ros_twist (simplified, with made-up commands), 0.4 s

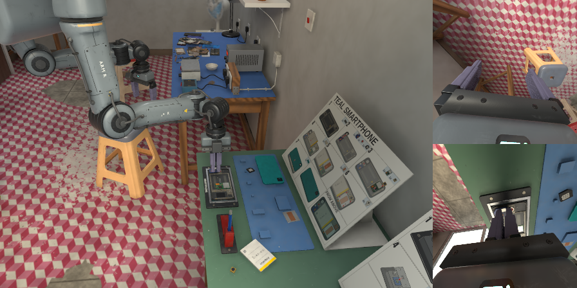R 289 -455 33, -13 -11 -99, 64 -77 0, 8. L 462 38 81, 0 0 -100, 0 100 0, 94. Base. Camera -414 -901 721, 69 44 -58, 55 -83 3

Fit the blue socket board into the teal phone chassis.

right_twist: {linear: {x: -0.001, y: 0.002, z: -0.011}, angular: {x: 0.00, y: 0.00, z: 0.00}}
right_gripper: {position: 0.008}
left_twist: {linear: {x: 0.000, y: 0.000, z: 0.000}, angular: {x: 0.00, y: 0.00, z: 0.00}}
left_gripper: {position: 0.094}
cmd_vel: {linear: {x: 0.000, y: 0.000}, angular: {z: 0.000}}
